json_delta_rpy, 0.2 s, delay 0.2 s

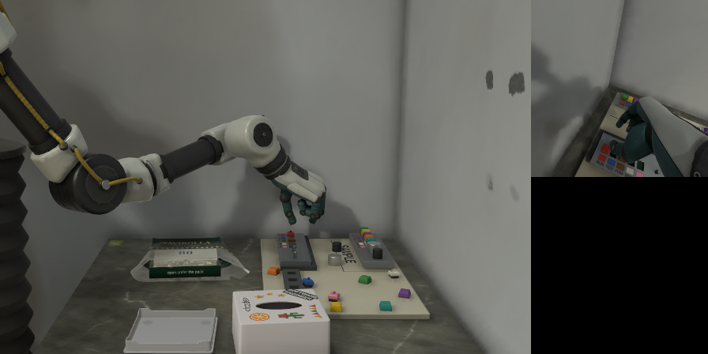R 635 -307 66, 27 26 -93, 70 -71 0, 13, tips 13 27 124, 16 66 125, 7 44 74, -10 40 66, -21 39 59. Camera -384 -1154 411, 72 67 -19, 68 -73 1

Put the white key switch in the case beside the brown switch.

{"arm": {"position": {"x": -7.7, "y": -43.0, "z": 2.9}, "rotation": {"roll": 0.5, "pitch": -0.7, "yaw": 1.4}}}
